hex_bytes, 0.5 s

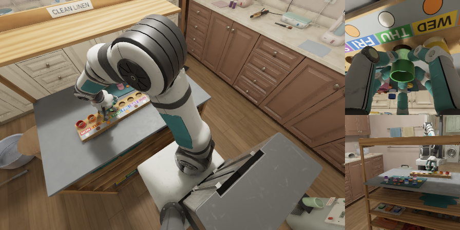R -359 602 434, -11 93 36, -82 -29 49, 34, tips 0 -25 147, 26 -8 146, 15 20 146, -14 20 147, -22 -8 147. Base. Camera 676, 0 85 52, 100 0 0

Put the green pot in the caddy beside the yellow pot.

80E7D58A48878417EFE0A800800800800800800800800800800800800800800800800800800
